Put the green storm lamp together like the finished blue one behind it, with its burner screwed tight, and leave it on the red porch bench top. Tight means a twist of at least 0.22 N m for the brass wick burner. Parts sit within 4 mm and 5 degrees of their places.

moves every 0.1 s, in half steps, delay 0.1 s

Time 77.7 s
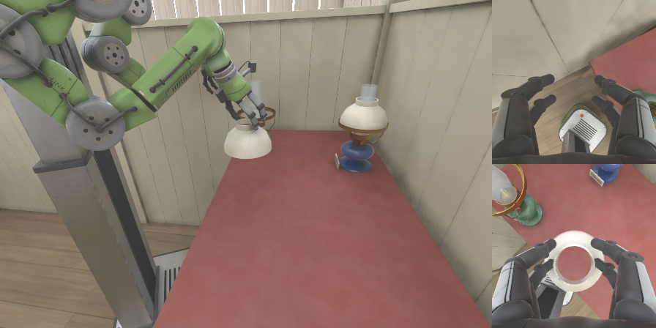C529 R500554427537588528562499421051t519466647i518533646m482539647r482460647e426535368 L464563547525592531579500439059t519538646i518462646m482463646r482538646e410544473

R506418560502486502500m500480496r500520496
R508420562502486500500r500521496
R507422566500488500500m500479495r500522495
R507426570500488500500m500478495r500523495e575482585 Le502494502
R508430574502488500500m500477495r500524495
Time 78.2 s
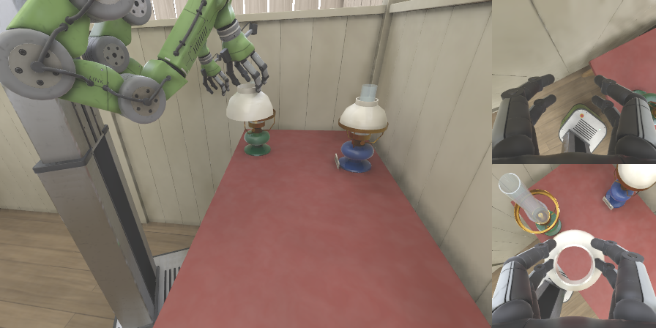C529 R503532445533589532570499429051t519466647i518533646m482539647r482461647e445529387 L464563547525592531579500439059t519538646i518462646m482463646r482538646e410543473

R509436579502488498500m500476495r500525495
R507442582502486498500m500475494r500526494
R506452586502486500500m500474494r500527494
R509464591502488498500m500473494
R511476595504488499500r500528493
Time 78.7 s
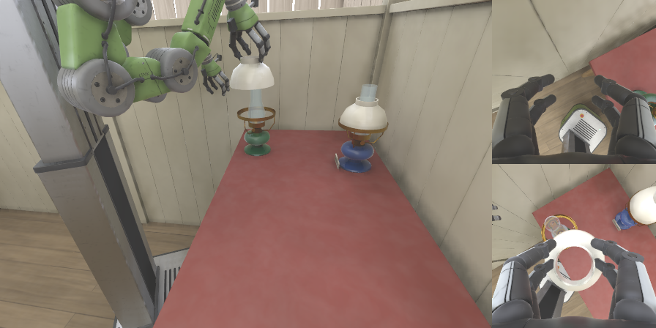C529 R505516469529589536579499438051t519466647i518533646m482539647r482461647e456516406 L464563548525592531579500439059t519538646i518462646m482463646r482538646e409543472

R511490595504488499500m500472493r500529493e527472559 L498502498
R510504589504488499500m500471493r500530493e516476549
R507514568505490497500m500470493r500531492e510490536
R504520539505494497500m500469492e505502519
R499516516r500532491
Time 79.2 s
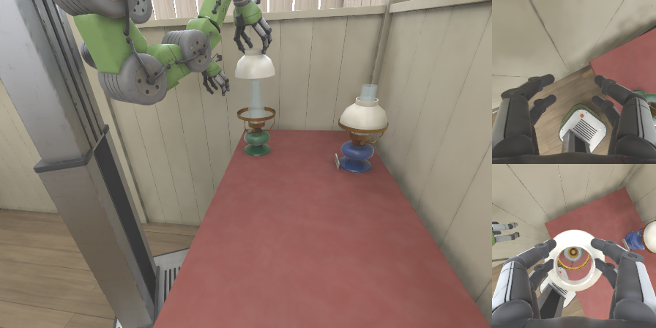C529 R508515492526588539584499446051t519466647i518533646m482539647r482461647e461512418 L464563548525592531579500439059t519538646i518462646m482463646r482538646e409543472

R500508502m500468491r500533491
R499504496502498500500m500467491r500534491
Rm500466491r500535490
Rm500466490
R498500498m500465490r500536490
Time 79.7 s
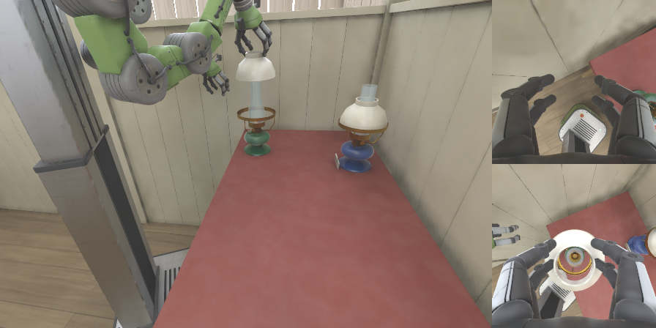C529 R508517494525588541585500447051t519466647i518533646m482539647r482461647e461513418 L464563547525592531579500439059t519538646i518462646m482463646r482538646e409543472

Rm500464490r500537489
Rm500463489
R499502496r500538488
R497512493m500462488r500539488
R495524491m500461488r500540488
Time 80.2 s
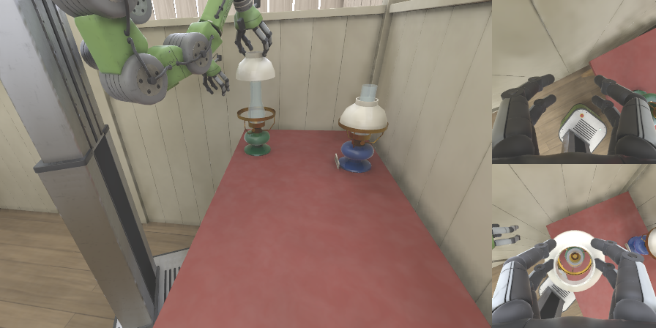C529 R508517494525588541585500447051t519466647i518533646m482539647r482461647e461514418 L464563548525592531579500439059t519538646i518462646m482463646r482538646e409543472

R497536491r500540487
R499546496m500460487r500541487
R498558498m500459487
R498566498r500542487
R499568496m500458486r500542486
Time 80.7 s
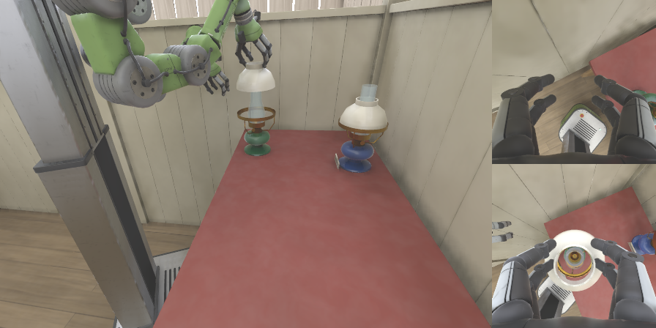C529 R508530493525588541585500447051t519466647i518533646m482539647r482461647e459523414 L464563548525592531579500439059t519538646i518462646m482463646r482538646e409543472

R497568495
R496566497
R498558498
R498544498
R498528498
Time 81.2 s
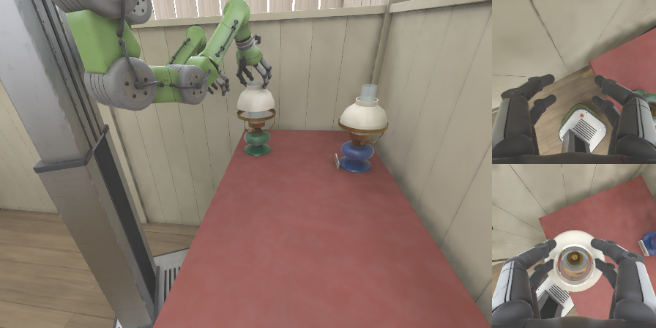C529 R508548493525588541585500447051t519466647i518533646m482539647r482462647e456532410 L464563548525592531579500439059t519538646i518462646m482463646r482538646e409543472

R498522498
R500520498498500502500
R500518500495500503500
R502514500495500503500
hold
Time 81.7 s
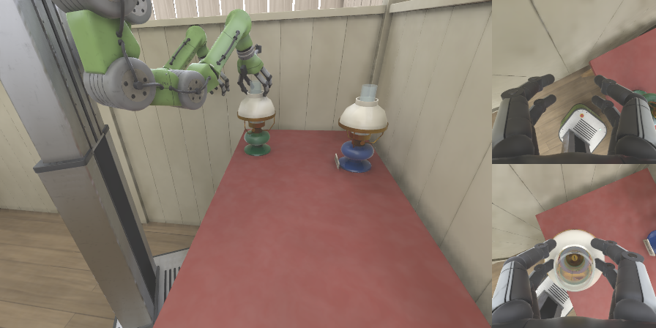C529 R509554494524589539585500447051t519466647i518533646m482539647r482462647e457533411 L464563548525592531579500439059t519538646i518462646m482463646r482538646e409543472

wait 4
R499500496
hold
hold
Rt500498500i500502500m500460487r500540487
Rt500493500i500508500m500464490r500535490
Rt500487500i500513500m500470492r500530492
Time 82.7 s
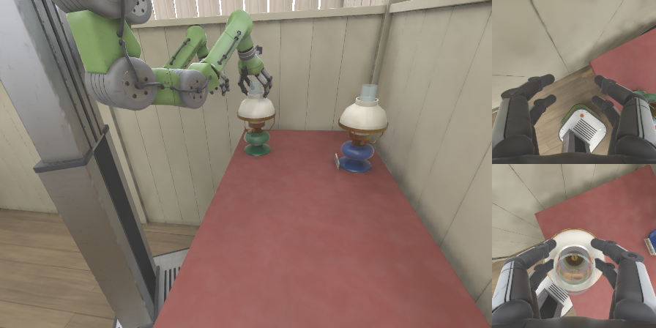C529 R509554493523589538585500447053t519465647i518534646m482539647r482462647e457533411 L464563548525592531579500439059t519538646i518462646m482463646r482538646e409543472

Rt500484500i500517500m500477495r500523495
Rt500482500i500518500m500485499r500515499
Rt500482500i500519500m500494502r500506502
Rm500499503r500501503
R498500498m500503503r500497503
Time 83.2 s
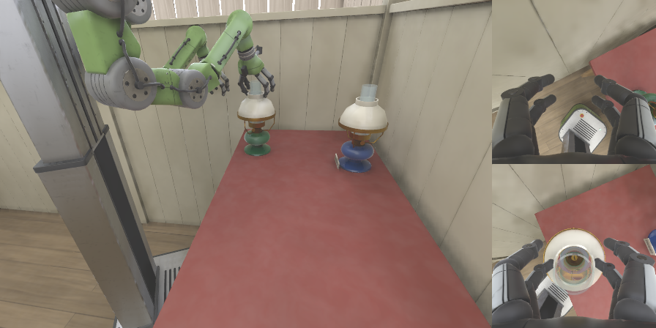C529 R509553493524589538585500447103t519440647i518559647m482540648r482460648e457533411 L464563548525592531579500439059t519538646i518462646m482463646r482538646e409543472

Rm500508502r500493502
R500502498m500512500r500489500
Rm500518498r500483498
Rm500516497r500484497
Rm500512497r500487497
